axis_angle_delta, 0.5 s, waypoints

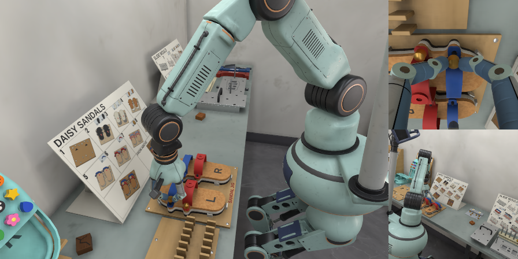R 386 284 62, 0 -7 -100, 87 -49 4, 78, tips 0 -15 146, 12 9 147, -96 56 128. Base. Camera 201 724 587, 21 -81 -54, -97 -24 -1

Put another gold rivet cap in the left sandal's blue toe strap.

position: 0.1 0.0 -1.0; rotation: 0.98 -0.13 0.15 0.1; gripper: 6.4; thumb: 0.0 0.4 -0.2; index: -0.5 -0.6 -0.3; middle: -0.1 0.1 -0.1
base: 0.0 0.0 0.0
